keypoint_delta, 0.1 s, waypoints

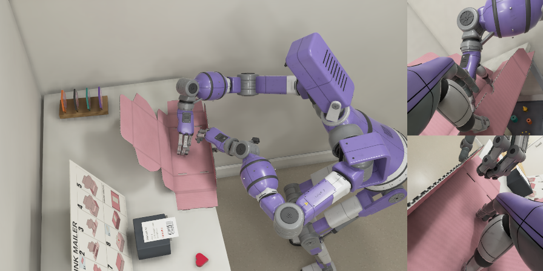R -66 1546 1284, -22 97 -5, 12 -2 -99, 96, tips 14 -13 123, 20 105 124, 3 107 125, -12 107 122. L 31 1485 1223, -37 87 32, 66 49 -57, 46, tips 16 -15 125, 21 -76 126, 4 -77 125, -12 -77 122. Base. Camera 1559, 1 76 65, 100 -1 0

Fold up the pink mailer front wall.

R499510500503500500504500500t503503501i503501500m501501500r500499500 L488507500483489515505501495t497491499i500500500m500500500r500500500 B501500500
